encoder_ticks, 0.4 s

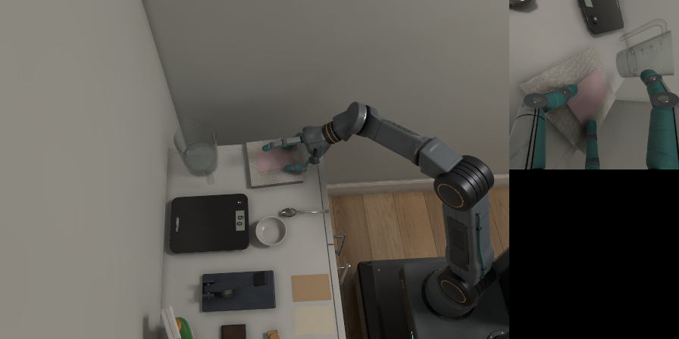R joints 51 17 92 43 58 -47, 550 -345 52, 81 4 -59, 38 -79 47, 95, tips 0 -36 148, 71 41 147, -44 20 147. Torso joints 137. Camera 612 408 1320, 2 -49 -87, -100 4 -4
2629,2239,3099,2540,2711,1515,95,0,-36,148,71,41,147,-44,20,147,137

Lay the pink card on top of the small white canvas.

2629,2239,3096,2538,2713,1517,92,0,-50,147,56,32,149,-48,27,147,137
